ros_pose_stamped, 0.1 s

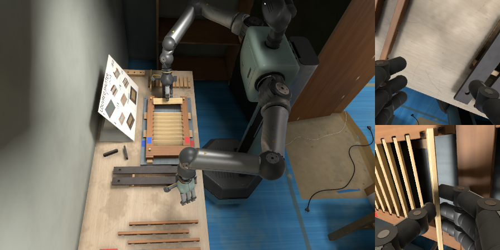R 509 -98 91, -4 49 -87, -5 -87 -49, 0, tips 0 -9 145, 23 8 147, 0 8 146, -23 8 146. L 454 505 135, 0 -1 -100, 36 -93 1, 72, tips 0 46 145, 23 -44 147, 0 -44 146, -23 -44 147. Base. Camera 565 969 1289, -11 -58 -81, -99 7 9
right_pose: {position: {x: 0.5086, y: -0.0979, z: 0.0909}, orientation: {x: -0.967, y: 0.018, z: 0.023, w: 0.253}}
right_gripper: {position: 0.0000}
right_thumb: {thumb_x: 0.0000, thumb_y: -0.0091, thumb_z: 0.1447}
right_index: {index_x: 0.0230, index_y: 0.0083, index_z: 0.1466}
right_middle: {middle_x: 0.0000, middle_y: 0.0085, middle_z: 0.1463}
right_ring: {ring_x: -0.0230, ring_y: 0.0085, ring_z: 0.1461}
left_pose: {position: {x: 0.4542, y: 0.5049, z: 0.1354}, orientation: {x: 0.983, y: 0.185, z: -0.002, w: 0.003}}
left_gripper: {position: 0.0723}
left_thumb: {thumb_x: 0.0000, thumb_y: 0.0464, thumb_z: 0.1448}
left_index: {index_x: 0.0230, index_y: -0.0439, index_z: 0.1467}
left_middle: {middle_x: 0.0000, middle_y: -0.0435, middle_z: 0.1465}
left_ring: {ring_x: -0.0230, ring_y: -0.0442, ring_z: 0.1467}
base: {forward: 0.0000, left: 0.0000, turn_left: 0.000}

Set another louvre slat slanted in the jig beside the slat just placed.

right_pose: {position: {x: 0.5075, y: -0.0906, z: 0.0814}, orientation: {x: -0.965, y: 0.000, z: 0.024, w: 0.260}}
right_thumb: {thumb_x: 0.0000, thumb_y: 0.0183, thumb_z: 0.1276}
right_index: {index_x: 0.0230, index_y: -0.0071, index_z: 0.1396}
right_middle: {middle_x: 0.0000, middle_y: -0.0059, middle_z: 0.1398}
right_ring: {ring_x: -0.0230, ring_y: -0.0063, ring_z: 0.1396}
left_pose: {position: {x: 0.4540, y: 0.5049, z: 0.1355}, orientation: {x: 0.983, y: 0.185, z: -0.002, w: 0.003}}
left_gripper: {position: 0.0722}
left_thumb: {thumb_x: 0.0000, thumb_y: 0.0469, thumb_z: 0.1448}
left_index: {index_x: 0.0230, index_y: -0.0446, index_z: 0.1466}
left_middle: {middle_x: 0.0000, middle_y: -0.0439, middle_z: 0.1465}
left_ring: {ring_x: -0.0230, ring_y: -0.0453, ring_z: 0.1466}
base: {forward: 0.0000, left: -0.0001, turn_left: 0.000}
